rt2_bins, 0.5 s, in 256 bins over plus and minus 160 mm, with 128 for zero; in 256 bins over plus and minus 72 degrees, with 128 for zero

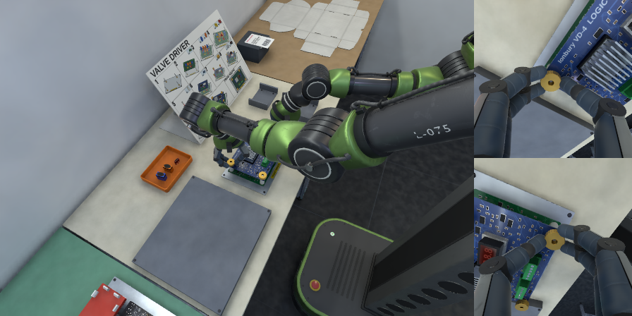R 456 -75 48, -1 0 -100, -88 -47 1, 13, tips 0 -16 145, 12 14 146, -12 15 146. L 562 84 48, 0 0 -100, -87 -48 0, 14, tips 0 16 145, 12 -16 146, -12 -16 146. Base. Camera 283 507 766, 30 -50 -81, -88 -46 -5

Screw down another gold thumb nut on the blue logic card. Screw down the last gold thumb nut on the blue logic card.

0 128 128 134 128 128 176 216 128 112 133 128 140 131 128 140 131 129 127 134 128 128 177 213 128 140 132 128 117 131 128 119 131 128 128 128
